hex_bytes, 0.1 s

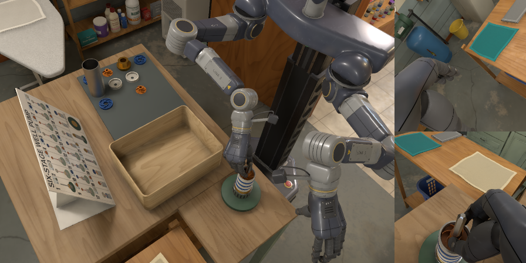R 207 960 534, 36 91 -22, -53 0 -85, 5, tips 16 32 124, 16 60 125, 7 44 66, -10 42 59, -22 40 54. L 305 796 273, 0 100 1, -21 0 98, 96, tips 15 12 123, 21 -106 124, 4 -106 125, -13 -107 122, -28 -104 102. Base. Camera 1126, 4 81 58, 100 -5 0

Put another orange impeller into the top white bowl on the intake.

8018017F9800800800FFF7F87E280780081F80C800800800800800800800800800800800800800800800000800800800800800800800800800800800800800800800800800800
